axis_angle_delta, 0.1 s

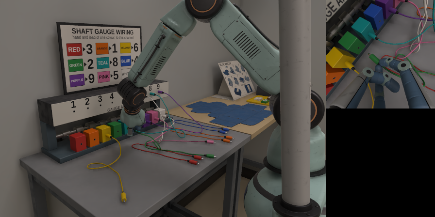R 533 76 933, 46 -44 -77, -88 -16 -44, 14, tips 0 28 100, 8 0 143, -8 0 143. Base. Camera -174 737 1295, 62 -74 -27, -77 -64 1

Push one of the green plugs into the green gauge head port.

position: 3.1 0.2 -2.4; rotation: -0.18 -0.11 0.98 3.6; gripper: 0.0; thumb: 0.0 0.0 0.0; index: -1.3 -0.1 -0.7; middle: 1.4 -0.1 -0.7
